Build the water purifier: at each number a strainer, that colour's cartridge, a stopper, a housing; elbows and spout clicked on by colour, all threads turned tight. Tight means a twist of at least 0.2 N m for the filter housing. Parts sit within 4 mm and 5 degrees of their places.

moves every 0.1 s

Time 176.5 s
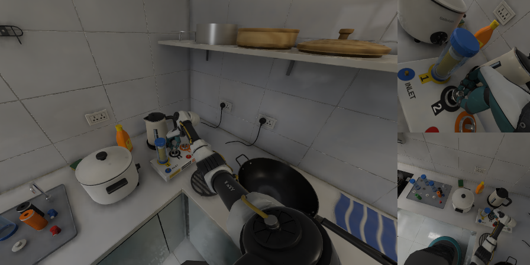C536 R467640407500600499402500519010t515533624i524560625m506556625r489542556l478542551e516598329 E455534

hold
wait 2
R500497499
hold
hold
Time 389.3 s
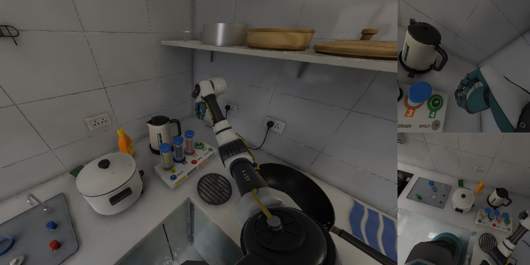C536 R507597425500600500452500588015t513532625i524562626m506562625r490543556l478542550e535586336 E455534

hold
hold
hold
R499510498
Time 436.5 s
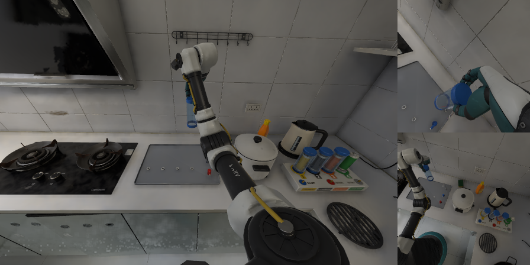C536 R495564406500600500465500594049t515515624i524578625m506579625r490543556l478542551e518578338 E455534

R499498498
R499499499
hold
hold
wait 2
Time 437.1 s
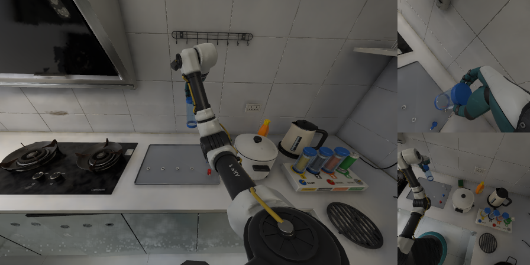C536 R494565407500600500465500594049t515515624i524578625m506579625r490543556l478542551e517578338 E455534

B500497495
B501491485
B502484474
B503477463
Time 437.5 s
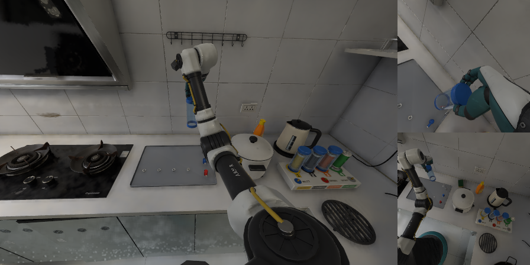C535 R495564407501600500465500594049t515515624i524578625m506579625r490543556l478542551e519579339 E455534

B503471453
B503466444
R500497497 B503462436
B503458430
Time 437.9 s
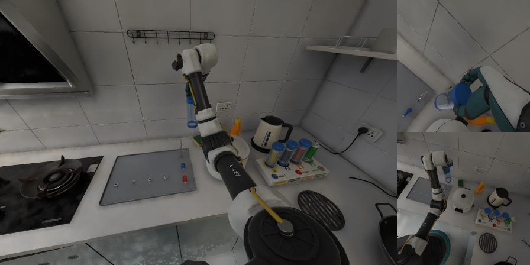C536 R495565407500600500465500594049t515515624i524578625m506579625r490543556l478542551e523578339 E455534

B503455425
B502452421
B502451418
B503450417
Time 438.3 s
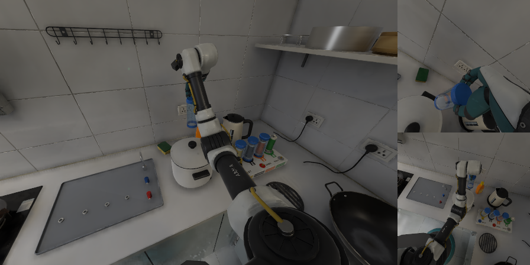C536 R495565407500600500465500594049t515515624i524578625m506579625r490543556l478542551e519578338 E455534

B503451419
B503452421
B503455425
B503458430
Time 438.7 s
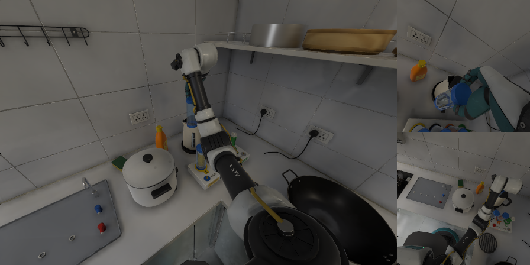C536 R494565406500600500465500594049t515515624i524578625m506579625r490543556l478542551e517578337 E455534

B502461436
B502466443
B503472452
B503477462
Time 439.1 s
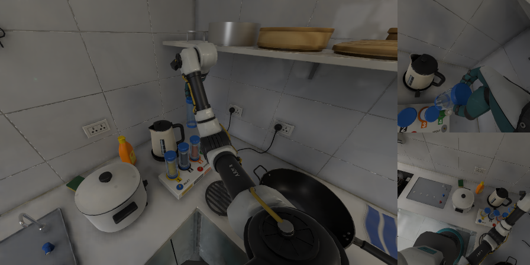C536 R494565406500600500465500594049t515515624i524578625m506579625r490543556l478542551e516578337 E455534

B502483473
B501490484
hold
hold
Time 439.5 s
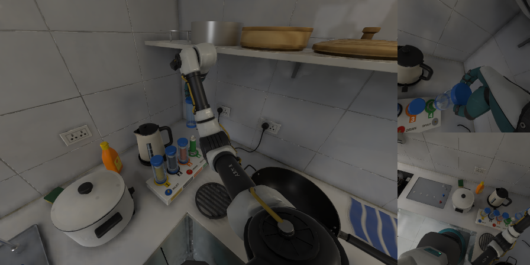C536 R494565406500600500465500594049t515515624i524578625m506579625r490543556l478542551e516578337 E455534

hold
hold
hold
hold
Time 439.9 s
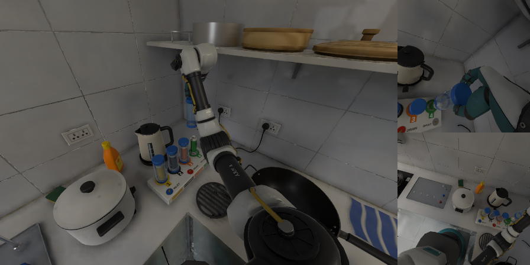C536 R494565407500600500465500594049t515515624i524578625m506579625r490543556l478542551e518578338 E455534

hold
hold
hold
R501507499500493500500
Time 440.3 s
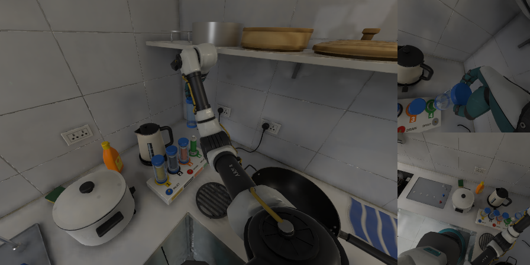C536 R494565407500600500465500594049t515515624i524578625m506579625r490543556l478542551e517578338 E455534

R503518502500485500500
R505531504500477500500
R505535504500474501500
R504532502500476501500
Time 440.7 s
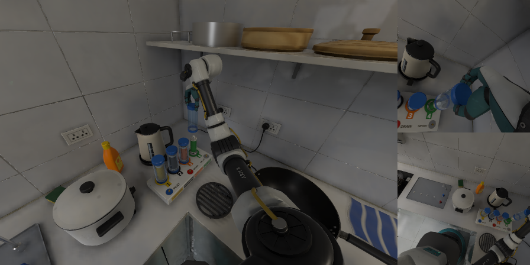C536 R496575408500600500442501582049t515515624i524578625m506579625r490543556l478542551e529583338 E455534

R502523501500481501500
R500512499501489500500
R500503499501495500500
hold
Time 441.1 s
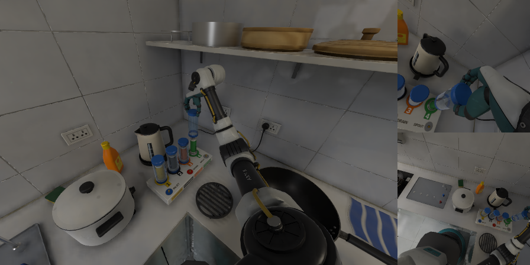C536 R496582409500600500429500570049t515515624i524578625m506579625r490543556l478542551e535585337 E455534

hold
hold
R500498498
R500499497
R500505496
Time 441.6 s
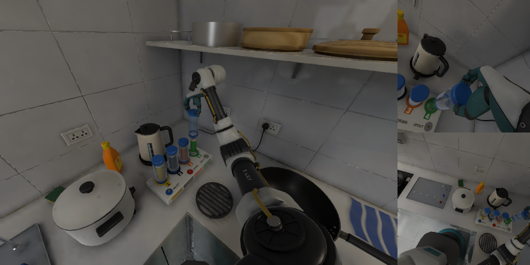C536 R496582409500600500429500570049t515515624i524578625m506579625r490543556l478542551e536585337 E455534

R500514495501500500500
R500526495
R500535497
R500543498
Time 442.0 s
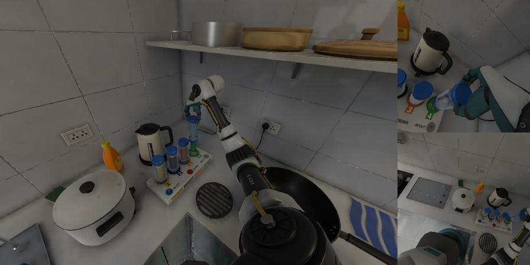C536 R496594408500600501429499570049t515515624i524578625m506579625r490543556l478542551e542590334 E455534

R499547498
R500543498
R500536499
R500525499
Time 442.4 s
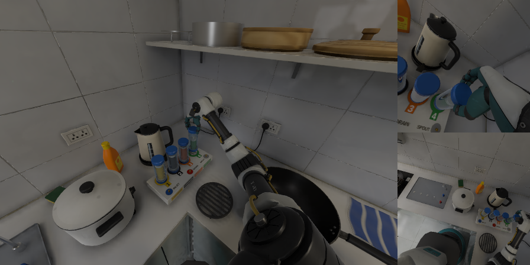C536 R496610408500600501429499570049t515515624i524578625m506579625r490543556l478542551e548597329 E455534

R500516498
R500509498
R500507498
hold
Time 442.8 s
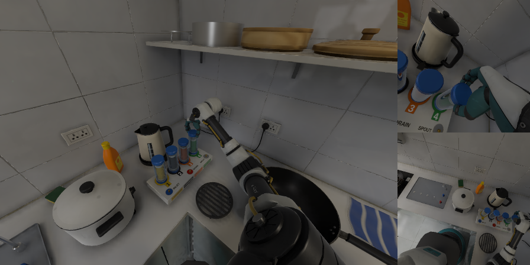C536 R496614408500600501429499570049t515515624i524578625m506579625r490543556l478542551e549599328 E455534

hold
hold
hold
R500500499500512500500
R501501499500525500500
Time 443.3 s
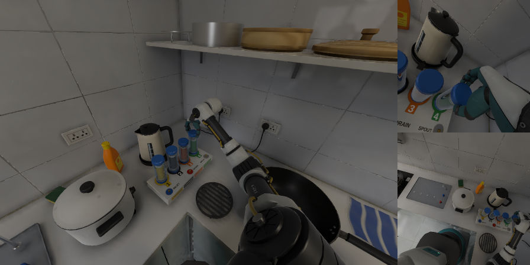C536 R496614408500600501431499573049t515515624i524578625m506579625r490543556l478542551e549600328 E455534

R500501499500540500500
R500499499500550500500
R500499498500556500500
R500499498500558501500
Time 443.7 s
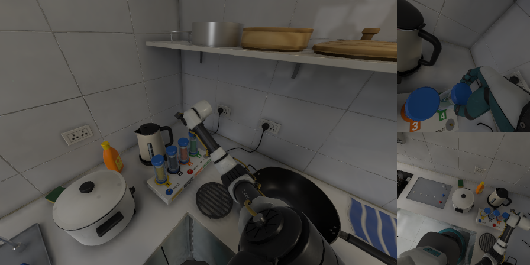C536 R496615409500600501484499599049t515515624i525579625m506580625r490543556l478542551e536607324 E455534

R501499497500558500500
R501499497500558500500
R501499497500558500500
R501499497500557500500
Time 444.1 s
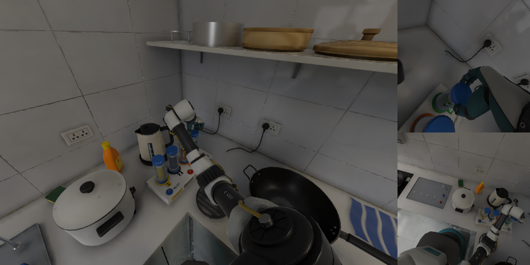C536 R497615409499600501548499588049t515515624i525579625m506580625r490543556l478542551e514606323 E455534

R501498497500555500500
R500498497500551500500
R500498497500545500500
R501498497500537500500
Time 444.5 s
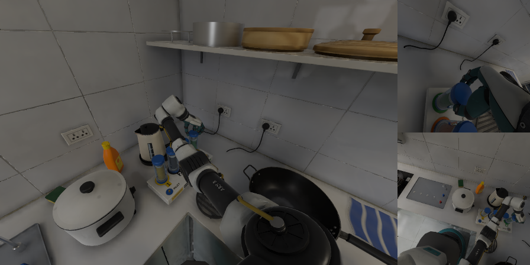C536 R497615409500600502595500530049t516515624i525579625m506580625r490543556l478542551e500591328 E455534

R501498496500524500500
hold
hold
hold
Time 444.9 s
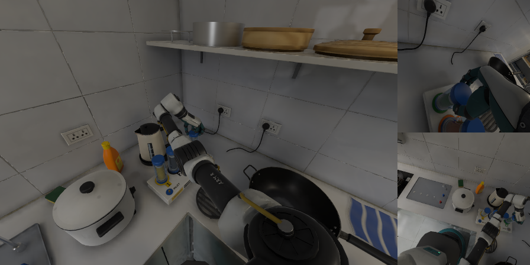C536 R497615408500600502600499510049t517515624i525579625m506579625r490543556l478542551e497583329 E455534

Rt500519497i498490499m499490498
Rt500505500i500497500m500497500
R500498497499498500500t500499500i500501500m500501500
R500498497499495500500t500497500i500503500m500504500
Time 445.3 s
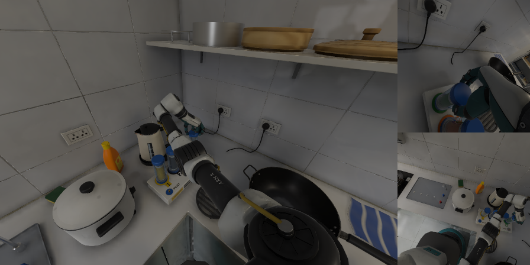C536 R497615408500600501599499511052t517513625i525580626m506581625r490543556l478542551e497583330 E455534

R500498497500486500500t499497500i500504500m500504500
R500498497500475500500m500503500
R501498498500463499500m500499500
R501497499500454499500t499499500i499500500m500499500r500498504l500498504
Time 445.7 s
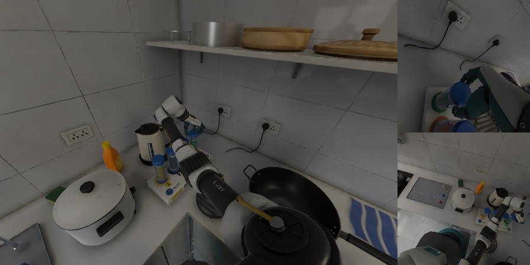C536 R497615408501600501589499545058t517510625i525583626m506583625r490543556l478542551e501594327 E455534

R501497499500449499500
R500497498500447499500t499500500r500499503l500499503
R500497498500446499500t499501500r500499505l501498503
R499497498500446499500l501498503
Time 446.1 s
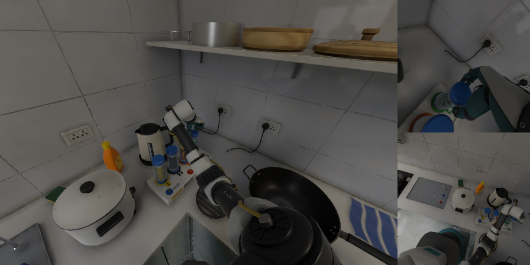C536 R497615408501600501539498592057t515510625i524583626m506583625r490541561l478539556e516607323 E455534

R499497498500446500500r500499505
R499497498500446500500r500500502l501500502
R500497498499446500500r500500502
R500497498499446499500
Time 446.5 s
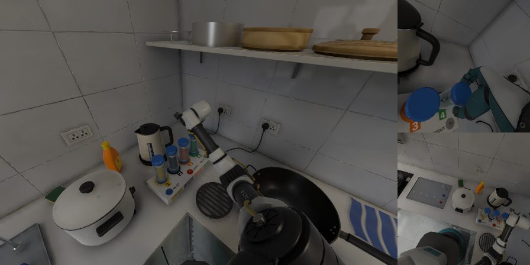C536 R496615408501600501469499595058t515511625i524583626m506583625r490540565l479538558e537607324 E455534

R499497498499446500500l500501501
R499497499499446500500
R500497499499448501500
R501497500500449501500m500498500
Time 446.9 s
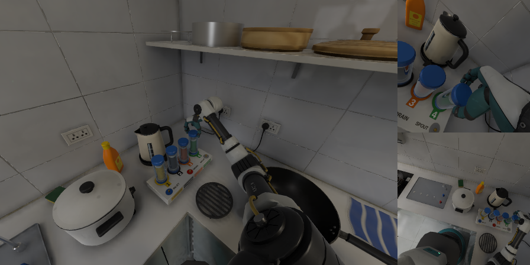C536 R496615408501600501415501553057t515511625i524583626m506583625r490540566l479539559e547598329 E455534

R501497500500451500500m500499500
R500497499500455500500
R499497497500469500500
R499497497500485500500
